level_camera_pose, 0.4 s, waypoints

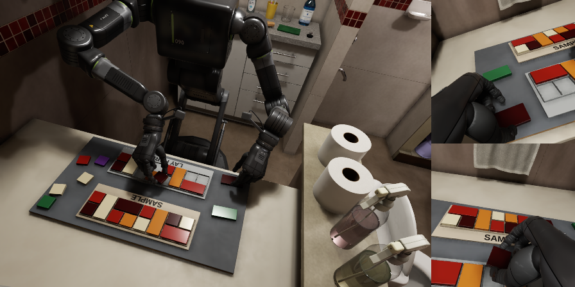R -103 650 466, 33 90 -28, -50 -9 -86, 20, tips 15 22 125, 15 68 126, 6 44 68, -10 41 60, -21 41 54. L 139 667 497, -42 91 7, 17 0 98, 26, tips 15 -19 124, 15 -76 125, 6 -44 74, -10 -41 66, -21 -39 60. Base. Camera 1515, 8 72 69, 99 -11 0
R474662366533590472450491414020t500500500i500500500m500500500r500500500l500500500 L535667374458591507517500598026t500500500i500500500m500500500r500500500l500500500 B500500500

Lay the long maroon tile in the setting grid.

R495665374538590478470490405005t500507499i501494499m500500501r500500499
